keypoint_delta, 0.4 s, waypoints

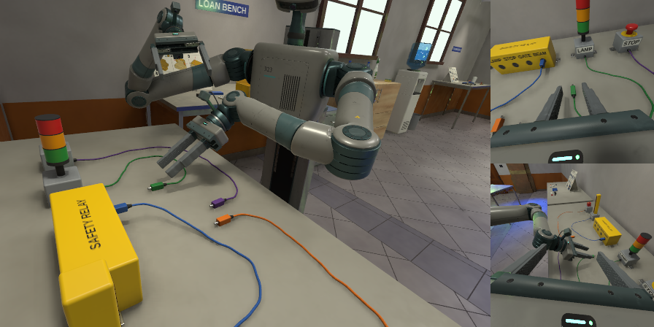R -166 104 807, 36 51 -78, -93 14 -34, 128. L -176 321 615, -65 57 -50, -61 0 79, 49. Camera 379, 4 43 90, 100 -9 0

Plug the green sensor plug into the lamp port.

R500500500 L485528486511501488487502518
